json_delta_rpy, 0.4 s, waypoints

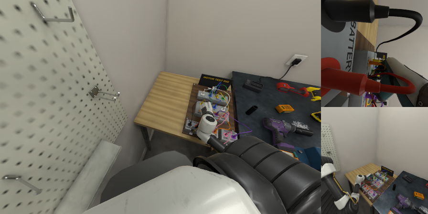R 322 -496 64, 6 -81 -58, 99 -1 12, 0, tips 17 35 106, 19 55 108, 6 44 67, -10 40 59, -21 40 54. Base. Head -22 53. Camera 59 -32 666, 55 -22 -81, -37 -93 0

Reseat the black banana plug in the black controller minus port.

{"arm": {"position": {"x": 1.1, "y": -0.5, "z": 2.6}, "rotation": {"roll": 0.1, "pitch": 0.0, "yaw": 2.5}, "thumb": {"thumb_x": 3.9, "thumb_y": 24.1, "thumb_z": -16.0}, "index": {"index_x": 4.8, "index_y": -22.0, "index_z": -16.0}, "middle": {"middle_x": 0.0, "middle_y": 1.0, "middle_z": -3.9}, "ring": {"ring_x": 0.0, "ring_y": 1.5, "ring_z": -2.8}, "little": {"little_x": 0.0, "little_y": 1.0, "little_z": -2.0}}, "base": {"forward": -0.1, "left": 0.0, "turn_left": 0.0}}
